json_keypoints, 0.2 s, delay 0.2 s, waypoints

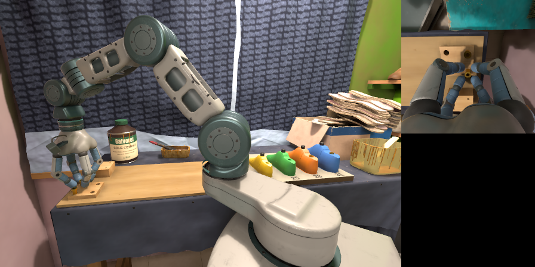R 635 98 41, 0 0 -100, 100 -8 0, 26, tips 0 -23 158, 23 0 158, 0 22 157, -23 0 158. Base. Camera 55 339 324, 51 -82 -25, -85 -53 1
{"arm": {"points": [635.1, 97.7, 160.9, 611.6, 99.5, 41.0, 657.5, 95.8, 40.8], "thumb": [0.0, -22.9, 157.5], "index": [22.6, 0.0, 157.6], "middle": [0.0, 22.2, 157.2], "ring": [-22.6, 0.0, 157.7]}, "base": [0.0, 0.0, 0.000]}

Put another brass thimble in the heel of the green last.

{"arm": {"points": [634.2, 97.9, 158.9, 614.2, 99.2, 38.8, 654.9, 96.1, 39.0], "thumb": [0.0, -17.9, 157.5], "index": [17.6, 0.0, 157.6], "middle": [0.0, 18.2, 157.3], "ring": [-16.6, 0.0, 157.7]}, "base": [1.1, 0.0, 0.000]}
